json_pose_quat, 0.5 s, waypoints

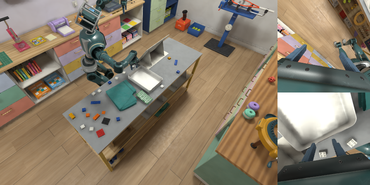R 390 -310 875, 2 0 -100, -98 -19 -2, 54. L 511 356 1201, -1 0 -100, -49 -87 1, 110. Base. Camera -28 -1535 2114, 22 56 -80, 94 -35 1
{"right": {"position": [0.390, -0.310, 0.875], "rotation": [0.007, -0.772, 0.636, -0.008], "gripper": 0.054}, "left": {"position": [0.511, 0.356, 1.201], "rotation": [0.002, 0.967, -0.254, -0.004], "gripper": 0.110}, "base": [0.000, 0.000, 0.000]}

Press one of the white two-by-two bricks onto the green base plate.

{"right": {"position": [0.398, -0.221, 0.855], "rotation": [0.012, -0.753, 0.658, -0.005]}, "left": {"position": [0.511, 0.357, 1.202]}, "base": [0.001, 0.000, 0.000]}
